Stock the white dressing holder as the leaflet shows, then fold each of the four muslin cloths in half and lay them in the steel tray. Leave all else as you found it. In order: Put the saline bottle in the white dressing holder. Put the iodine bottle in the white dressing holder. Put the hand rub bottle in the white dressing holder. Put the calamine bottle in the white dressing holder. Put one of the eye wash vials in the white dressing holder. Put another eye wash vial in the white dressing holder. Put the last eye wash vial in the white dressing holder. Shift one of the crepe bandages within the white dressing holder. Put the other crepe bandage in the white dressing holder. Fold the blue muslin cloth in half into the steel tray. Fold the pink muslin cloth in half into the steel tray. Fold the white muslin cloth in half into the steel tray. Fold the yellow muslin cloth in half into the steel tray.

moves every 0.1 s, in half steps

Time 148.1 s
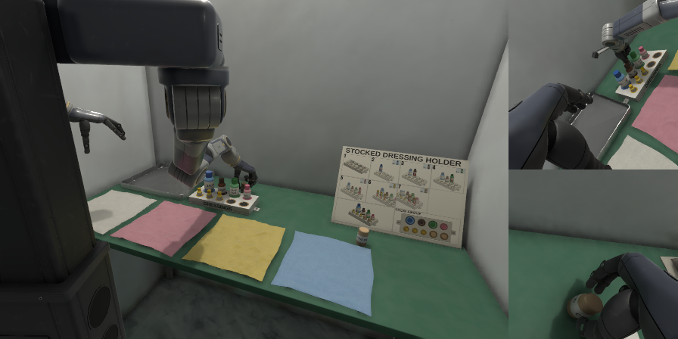C522 R493629523501600501586498550040t515520624i524575626m506575625r490540566l478539559e454575431 L375568469521597516425526440096t515512623i521394624m504394625r487393622l472396602e355590409

Rt500511500i500488500m500488500
Rt500503500i500498500m500499500r500500499l501500499
Rt500501500i500497500m500498500r499500500l501500500
Rt500499500i500498500m500499500
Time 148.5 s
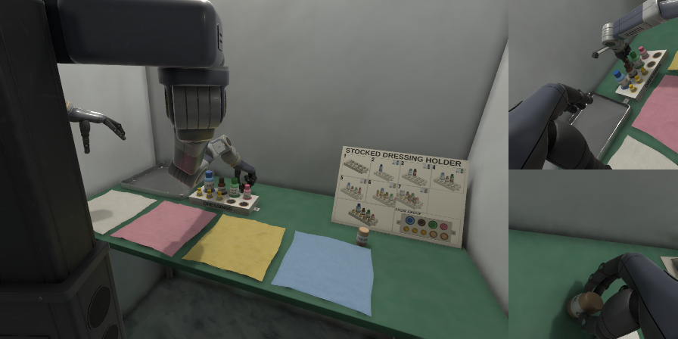C522 R493629523501600501586498550028t515525624i524568626m506570625r490540565l479539559e454575431 L375568469521597516425526440096t515512623i521394624m504394625r487393622l472396602e355590409

Rt500503499i500495499m500496499r500500499l500500499
Rt500503500i500496500m500497500r500500501l500500501
Rt500504500m500496500
Rr500500501l500500501
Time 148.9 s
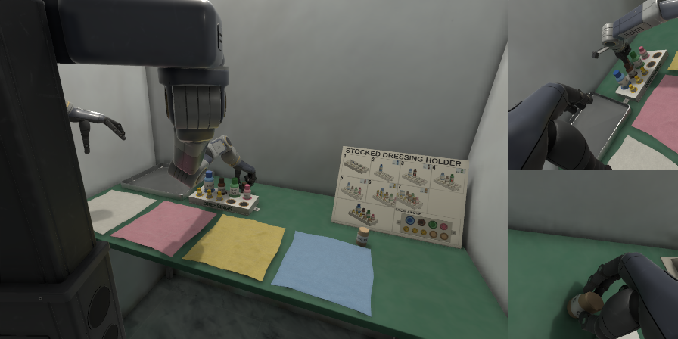C522 R493629523501600501586498550022t515528624i524564626m506565625r490540566l479539560e454575431 L375568469520597516425526440096t515512623i521394624m504394625r487393622l472396602e355590409

Ri500497499m500498499r500500499l500500499
Rt500503499i500496499r500501498l500500498
Rr500500497l500500498
Rm500499500r500501498l501500498
